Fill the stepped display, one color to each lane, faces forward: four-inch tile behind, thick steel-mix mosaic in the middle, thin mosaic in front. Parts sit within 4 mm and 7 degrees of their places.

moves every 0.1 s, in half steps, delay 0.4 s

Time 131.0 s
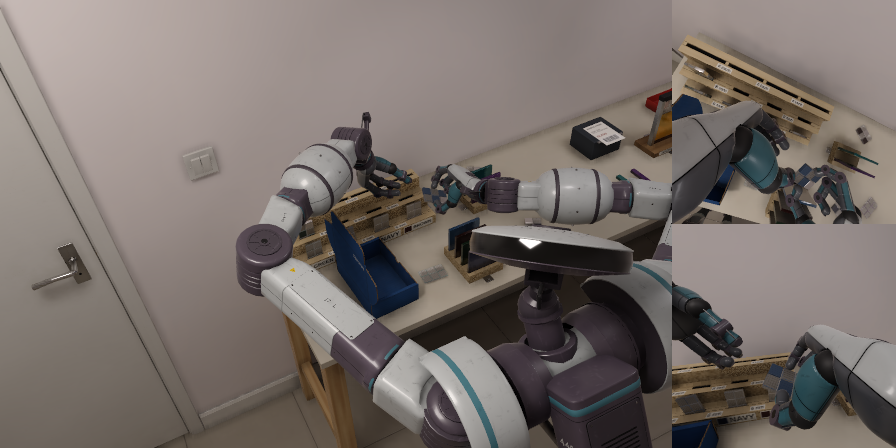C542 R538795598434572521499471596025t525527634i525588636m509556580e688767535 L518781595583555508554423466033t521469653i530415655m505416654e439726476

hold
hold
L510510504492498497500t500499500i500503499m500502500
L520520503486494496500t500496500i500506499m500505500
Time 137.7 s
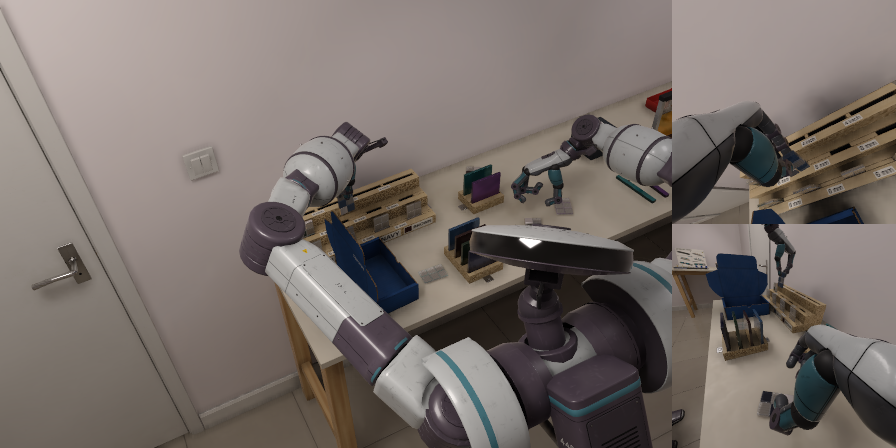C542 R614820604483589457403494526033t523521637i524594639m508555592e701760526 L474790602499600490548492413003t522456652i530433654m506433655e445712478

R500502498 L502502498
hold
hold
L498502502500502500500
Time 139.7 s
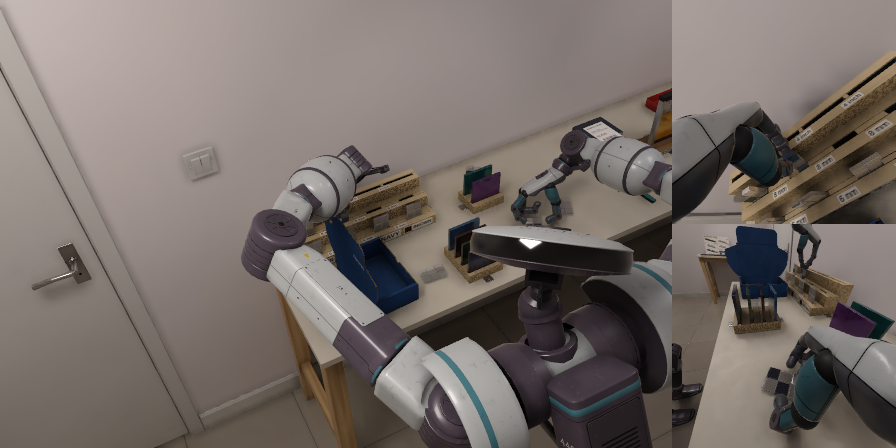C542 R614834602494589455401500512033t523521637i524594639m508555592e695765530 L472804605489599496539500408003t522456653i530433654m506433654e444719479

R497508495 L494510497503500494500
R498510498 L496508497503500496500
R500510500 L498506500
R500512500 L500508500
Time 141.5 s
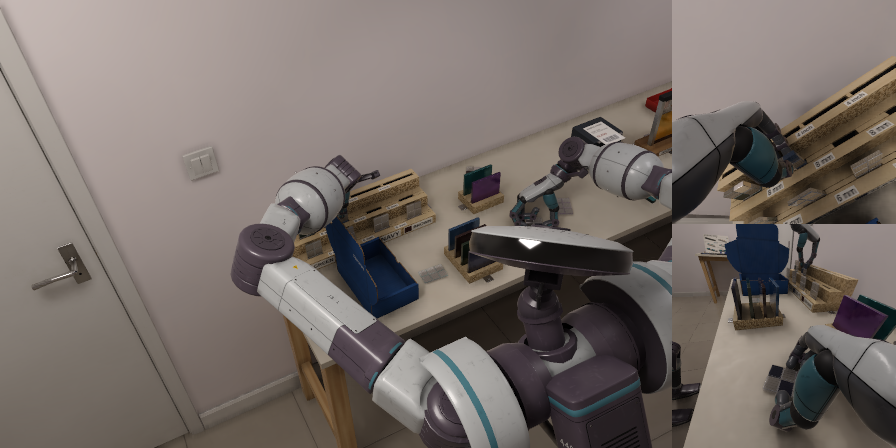C542 R613839600494589455401500512026t524526634i525589635m508555592e695766530 L470808603499600500538501408006t522458653i530431654m506432654e438724475

Rt500504498 L507444493496488487500t500510500i500488500m500488500
Rt500504498m500500496 L512434488495482481500t499505500
Rt500505498m500500496 L525432482495476477500e500468488
Ri500495499m500500496 L542438476496474475500t500499500
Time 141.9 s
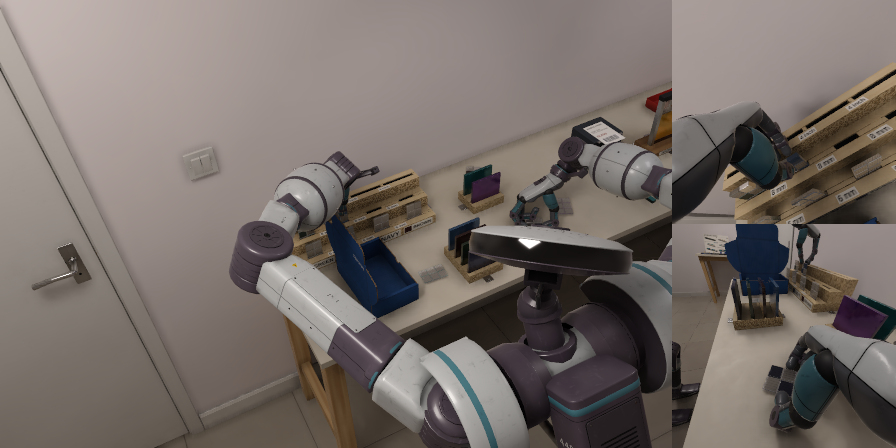C542 R613839600494589455401500512026t524525635i525588635m508555591e695766530 L470803603500600500540500408016t522463653i530426654m506426654e438721474

R500498500t500505498m500500497 L551440473494474473500
R500492500t500506498i500494498m500500497 L551442471494474473500
R500480500500504500500i501493498m500500497 L551442471494474473500e498478488
R500464500498508502500t500503499i501495499m500500497 L551442469494474473500e500474488
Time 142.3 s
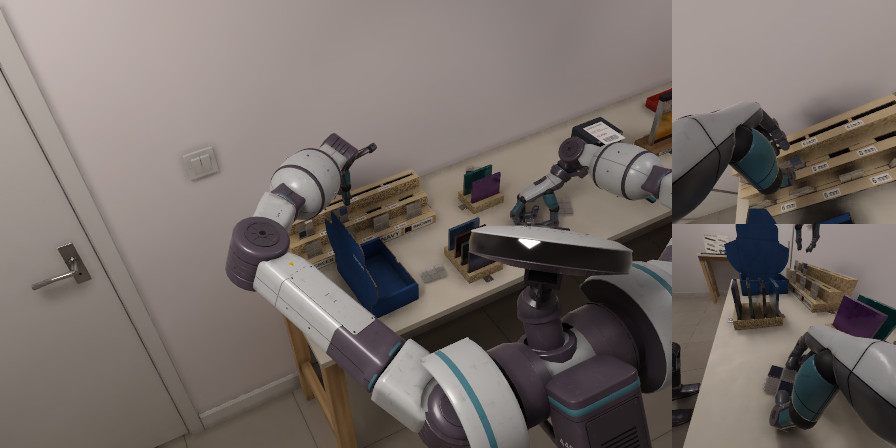C542 R613839600494589455401500512025t524526634i525588635m509555586e695766530 L475789600515599499552491415033t521470653i530416654m506416654e438716471

R496444497497514508500i501496499 L553440470494474471500e498476486
R489432494496520512500m500501500 L553442470494474473500e498478486
R473424490496524514500i500495498m500500501 L553440470494474473500e500478488
R456422485496526516500t500504499m500501500 L554442468494474473500e498480486
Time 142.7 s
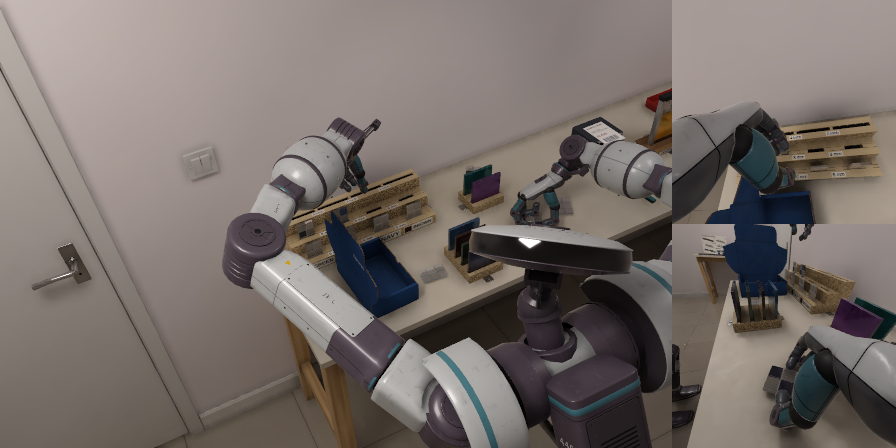C542 R614836600493589455401500515025t524526634i525588636m509555582e696766529 L487776593534594500565476428032t522469653i530416654m506416654e437711468

R444422481494526515500i501494498m500500498 L551442469494474471500e496484485
R440422481494526515500t500505498i501493498 L549444469494474471500e496484485
R438422480495526517500t500506498 L551444469494474473500e498482486
R441424479495526517500i501492497m500500499 L554442468494474473500e500478486
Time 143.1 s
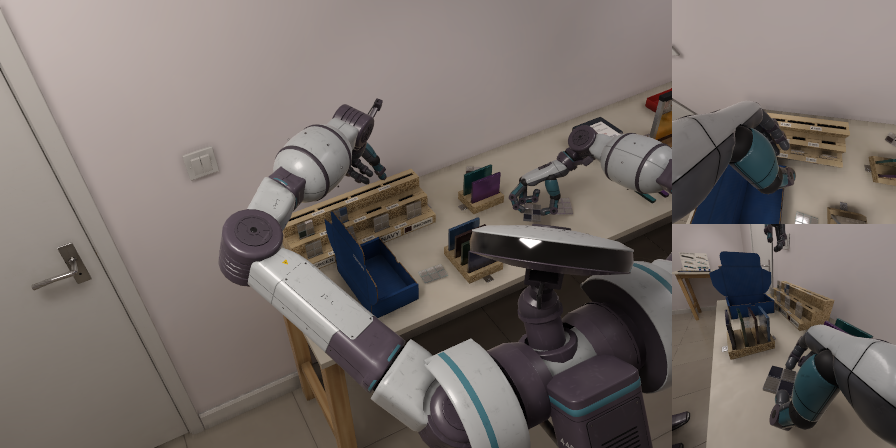C542 R609821599479587455405492530025t524527634i525588636m509555582e702761525 L499763587552585506572460443032t522469653i530416654m506416654e436705465

R441424479496528516500 L556442468494476473500
R441424479496528516500 L555442470494476473500
R441424479493526517500 L554446468494474473500
R441424479493526517500e512480488 L553448472494474473500
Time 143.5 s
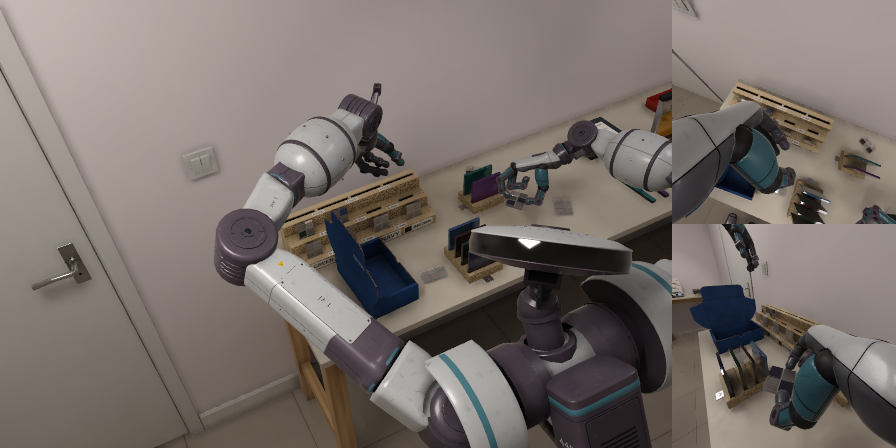C542 R595803595461581457414484548025t524527634i525588636m509555580e708758520 L511750580566573515572443460032t522469653i530416654m506416654e436701461

R439424478496528516500 L555468484494476473500
R439424478496528516500 L555490496496478475500e509494507
R438426480496526516500 L543510507497484481500e508500511
R440426483496526516500 L530512513498490488500e508504513
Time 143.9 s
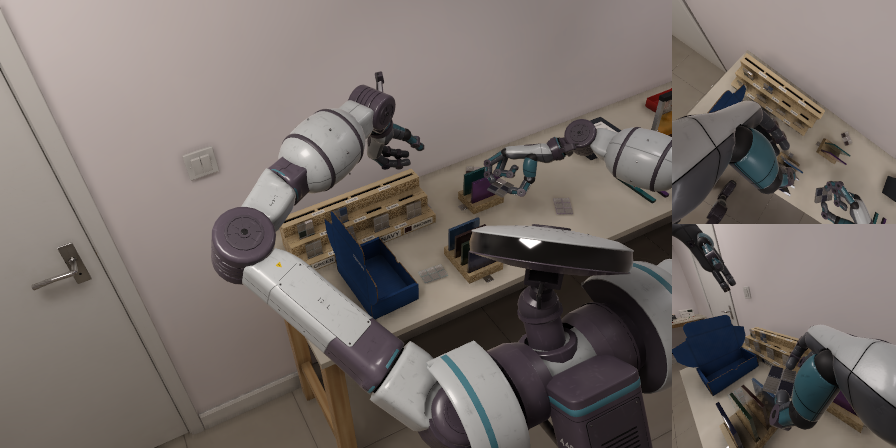C542 R581786591444574463427477565025t524527634i525588636m509556579e712754516 L524737573576560527565428476032t522469653i530416654m506416654e435697458

R444430481496526514500 L515510508
R448438482496524514500
R450438482498522512500
R452440482498522512500
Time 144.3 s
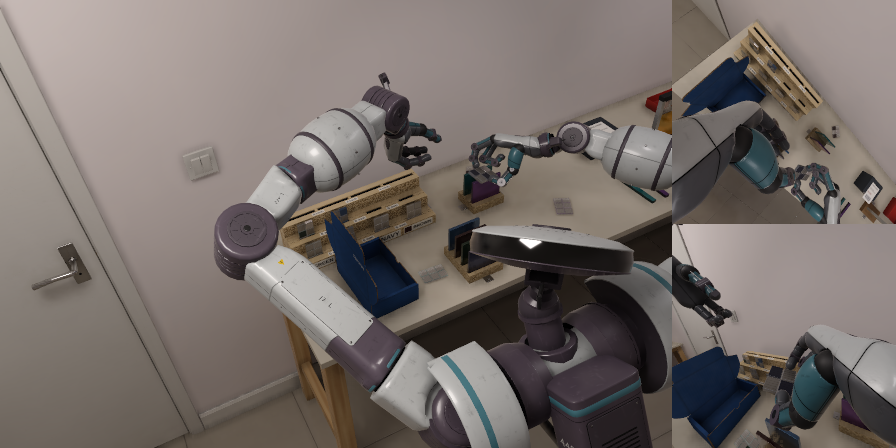C542 R567769587430566473444473578025t524527634i525588636m509556579e713750515 L534735573579548537556418488032t522469653i530416654m506416654e437695459

R454444485496520512500
R461452488496516512500
R471464491499514508500
R484480496499508504500
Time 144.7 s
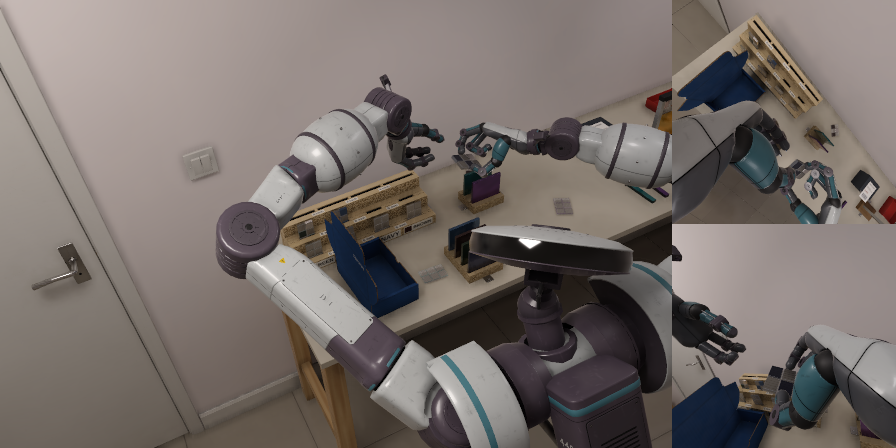C542 R556754583421559484461471587025t524527634i525588636m509556579e711746517 L535736574580547538555417489032t522469653i530416654m506416654e438696460

hold
hold
L502500500
hold
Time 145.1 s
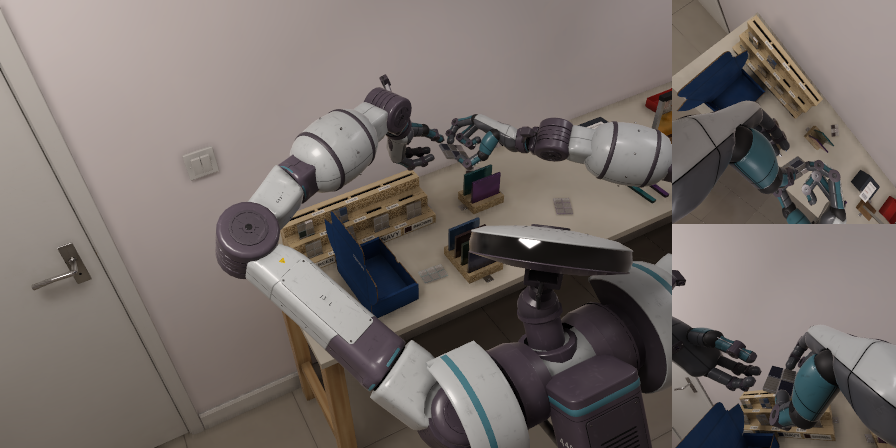C542 R548745580416553491472471591025t524527634i525588636m509556579e708745521 L535736574580547538555417489032t522469653i530416654m506416654e438696460

hold
L508512499496496497500t500498500i500503500m500502500
R500498500 L518522501495494495500t500496500i500504500m500504500
L523522506495494495500i500504500
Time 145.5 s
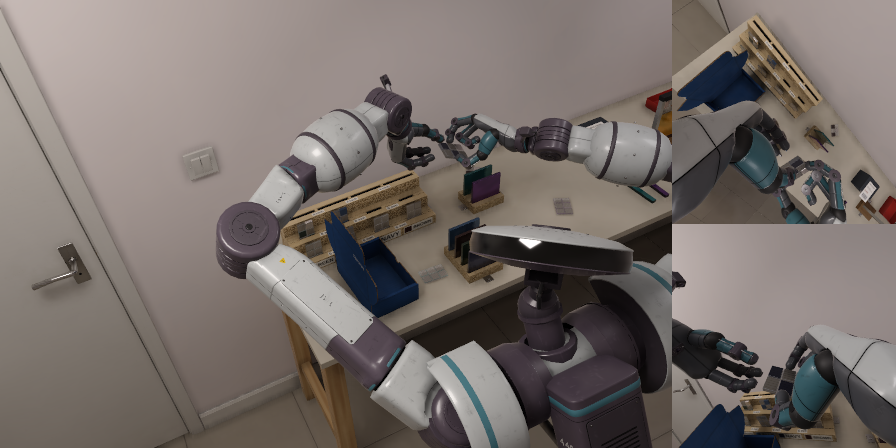C542 R548745581415553492473471592025t524527634i525588636m509556579e707745521 L536736574580547538555417488032t522469653i530416654m506416654e438696460

L525516510496496497500t500496500i500505500m500504500
L525514510i500504500m500504500
R500500500 L521512509t500497500i500505500m500504500
L511508506t499497500i500505500m500504500
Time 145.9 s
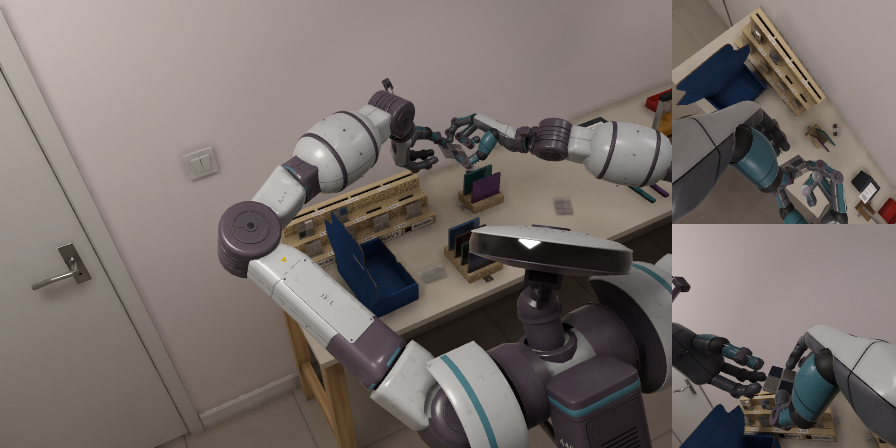C542 R548745581415553492473471592025t524527634i525588636m509556579e707745521 L538739574580546539553416492027t522466653i530419654m506419654e438697461

Lt499497500i500505500m500504500
Lt500497500i500505500m500504500
Lt500497500i500505500m500504500
Lt500496500i500505500m500504500
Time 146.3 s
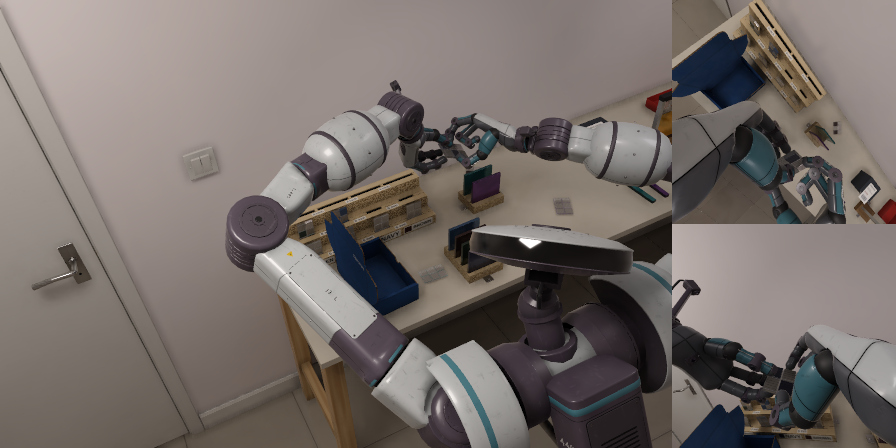C542 R548745581415553492473471592025t524527634i525588636m509556579e707745521 L543741576579546539553415494019t522463653i530424655m506423654e441697465

Lm500504500
Lt500496500i500500499m500505500
Lt500501500m500505500
Lt500499500i500502500m500500499
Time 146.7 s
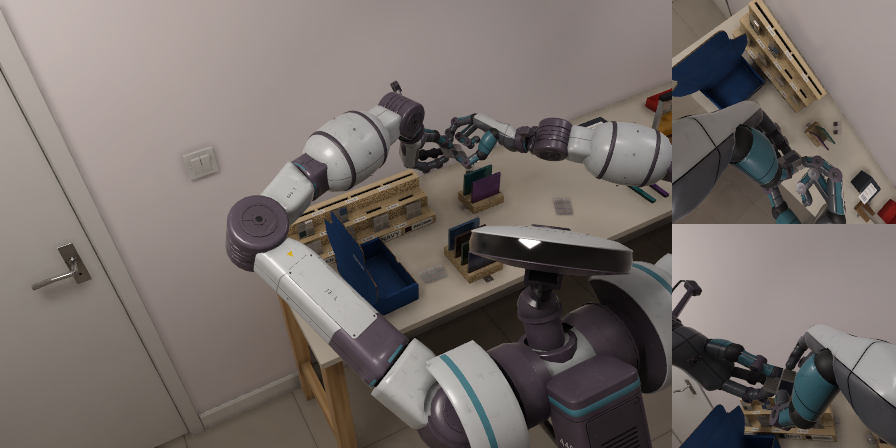C542 R548745581415553492473471592025t524527634i525588636m509556579e707745521 L543742576579546539553415494010t521459653i530430655m506428654e441697466

Lt501493498i499507499m500501499
Lt501486496i499510497m500502498
Lt502483495i499512496m500505498
hold
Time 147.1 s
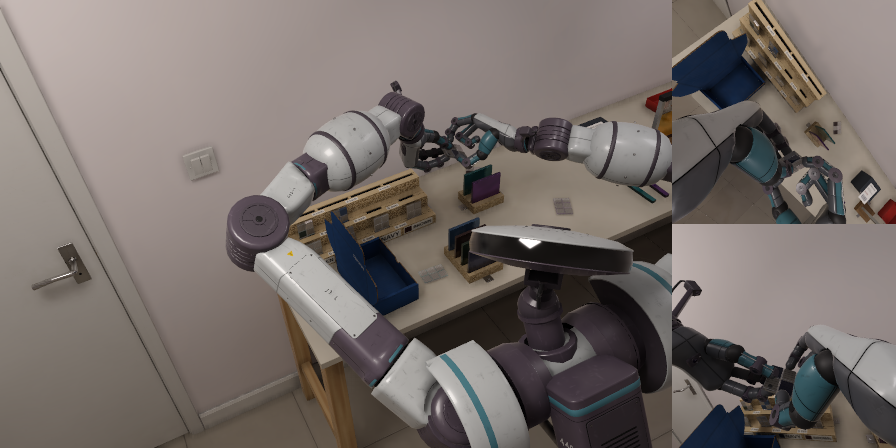C542 R548745581415553492473471592025t524527634i525588636m509556579e707745521 L543742576579546539553415494007t521458653i530431654m506432655e441697466

Li500512496m501505498
hold
Rt500504499i501494498 Lt501485495
Rt500502499i500498499
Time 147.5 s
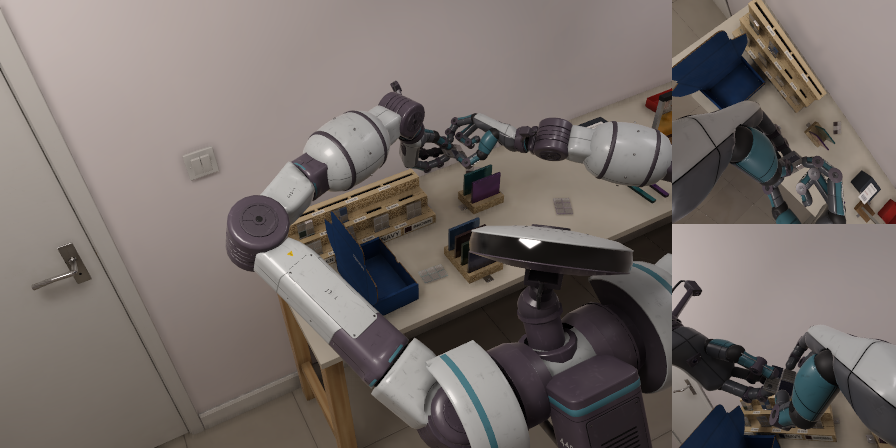C542 R548745581415553492473471592025t524526634i525588636m509556579e707745521 L543742576579546539553415494004t521456653i529432655m505432654e441697466

Rt500499500i500501500
hold
Rt500498500i500501500
Rt500498500i500502500
Rt500496501i499504500
Rt499496504i499506503m500499504
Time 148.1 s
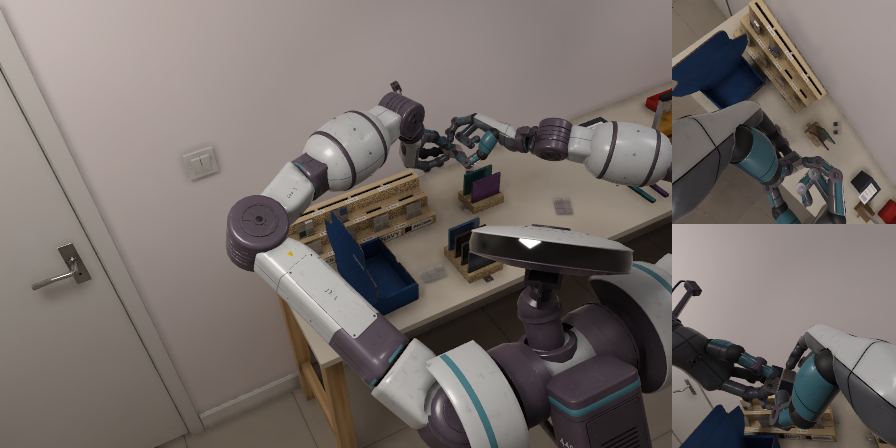C542 R548745581415553492473471592025t524526634i525589635m509556579e707745521 L543742576579546539553415494003t522456653i530433655m506432654e441697466

Rt500498503i499504503m500499508
Rm500498509
Rm500500508
Rm500500506
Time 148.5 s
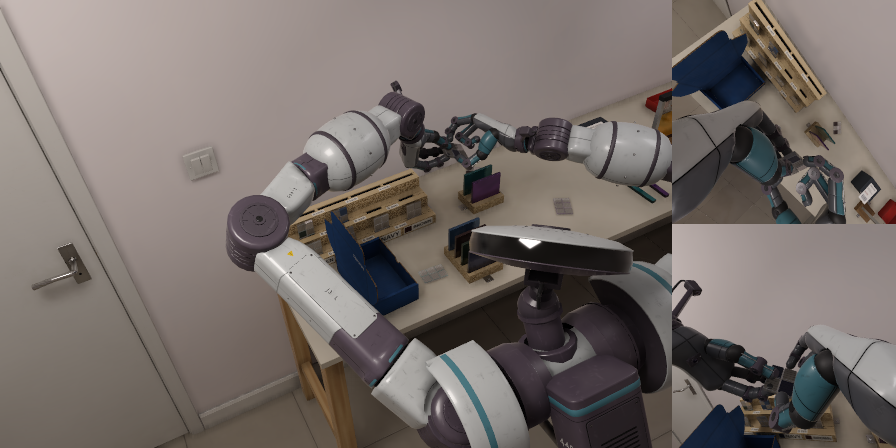C542 R548745581415553492473471592030t524523634i524592635m509555579e707745521 L543742576579546539553415494003t521456653i530433655m506432654e441697466

R502500500 L498498500
R508496501 L492496497
R516492502500502500500m500500501 L485492494
R533490509497506495500 L472482486499504504500e489490480
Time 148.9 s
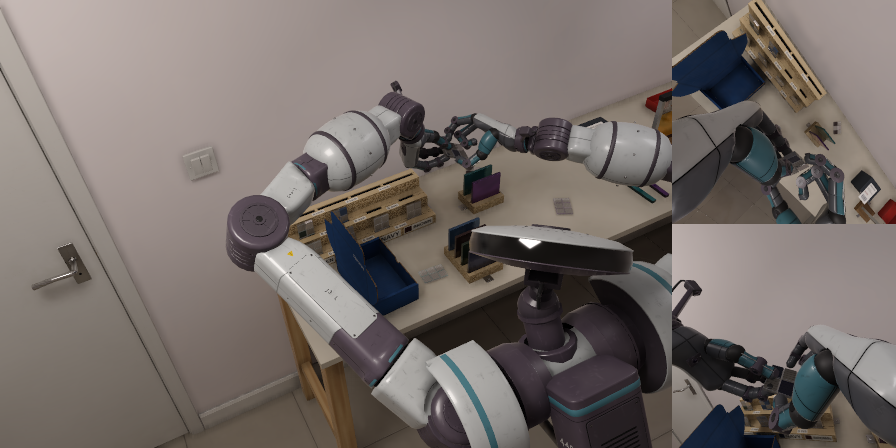C542 R548745581415553492473471592032t524522637i524595638m509554589e707745521 L543742576579546539553415494003t521456653i530433655m506432654e441697466

R548490518494512489500 L460476482500510510500e488488476
R552486540492516485500 L455482491502518516500e491492482
R549486564492516485500 L457502503503524523500
R541486587494514487500 L462522524502526525500
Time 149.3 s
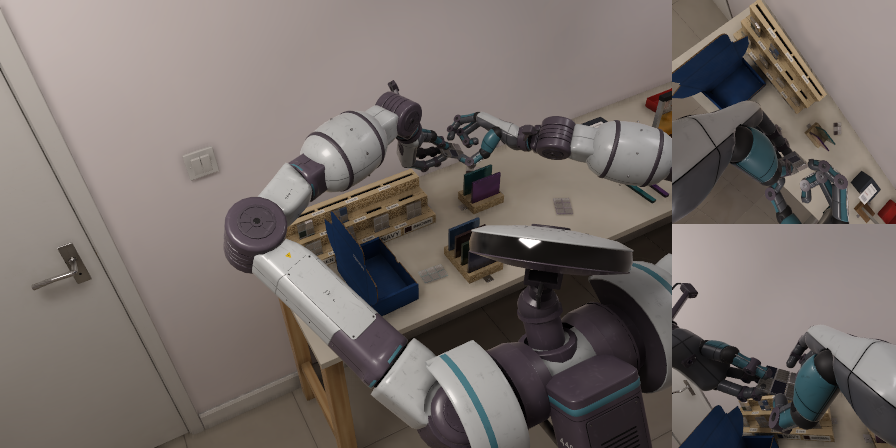C542 R550744581416553492474471592032t524522637i524595638m509554592e708745520 L541741576579547539553415494003t521456653i530433655m506432654e440697465

R537488601494512487500 L468540538502526527500
R534488604494514487500 L471544542502526527500
R535490603494516487500 L472544540502524527500
R535492601494516485500 L472542536502524527500e524506530
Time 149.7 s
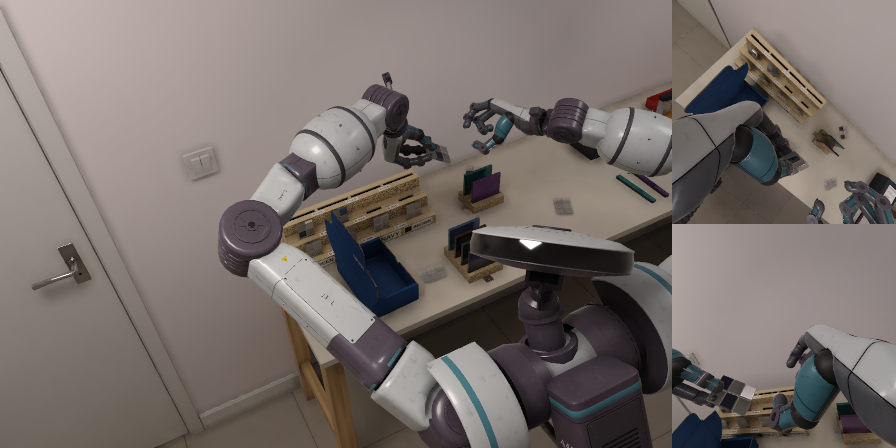C542 R561741592421561498481478596032t524522637i524595638m509554592e711743517 L531739574577557528562424484003t521456653i530433655m506432654e439696461

R535494601494516485500 L472540536504526527500e524504528
R535496603494518485500 L474542536504526527500e524506528
R534500604494518485500 L474546538504524527500e522510528
R533504600494516485500 L474546538504524527500e524508528
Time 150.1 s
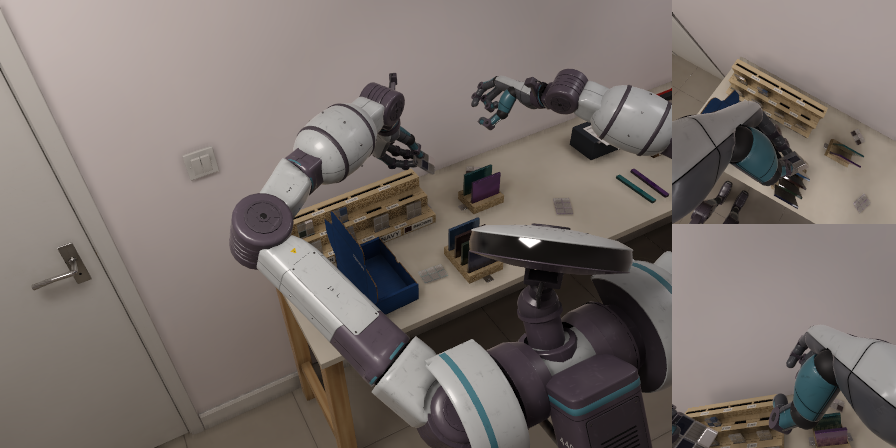C542 R569739615427568502489485598032t524522637i524595638m509554592e705741524 L524749582569571514571437470003t521456653i530433655m506432654e443699468

R530514592494516485500 L474544538504524525500e522508526
R524542570496514487500 L474542536504526525500
R516572551499510492500 L474542536504526527500
R512598538501506494500e495524505 L476544535504526527500t502485495i499512495m500505498
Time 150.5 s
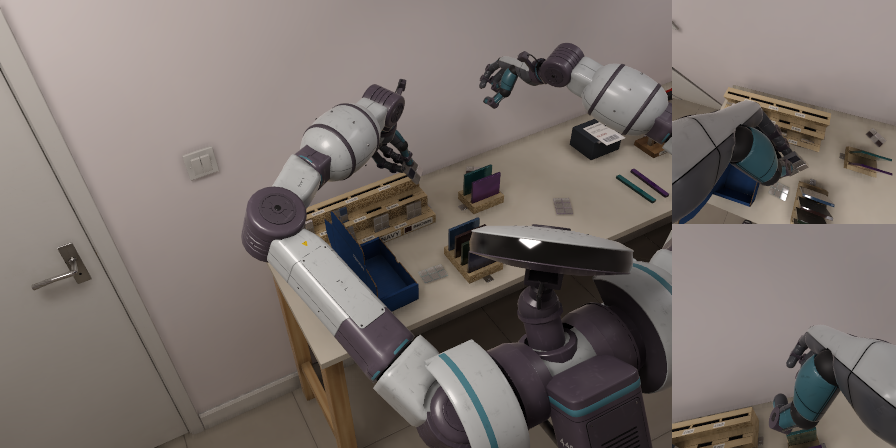C542 R578739637435576506499492600032t524522637i524595638m509554592e695738532 L518759590555583503575452454003t521456653i530433655m506432654e448700475

R511606532501504496500e500526502 L476544537504524527500
R510608528500504498500e500530502 L476544537504524527500
R510608528500506498500e495532505 L474546534504526527500
R510604528500504498500e493530505 L474544534504526525500
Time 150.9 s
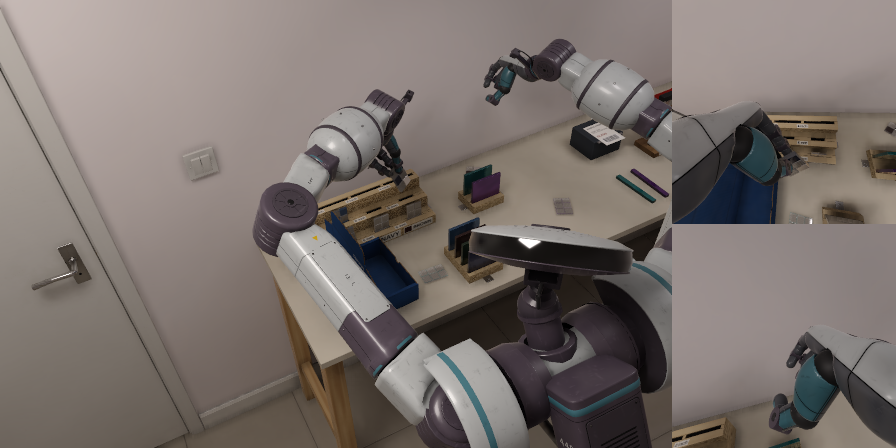C542 R582751652442581508506495600032t524522637i524595638m509554592e688738537 L511769598538592495571467438003t521456653i530433655m506432654e453703481

R508606526499504496500e489532506 L474546534504526525500
R508606528e484532510 L476546535504526527500
R508608528498504498500e482534509 L481552531504524525500
R512608528498504498500e480534511 L486556526505522523500
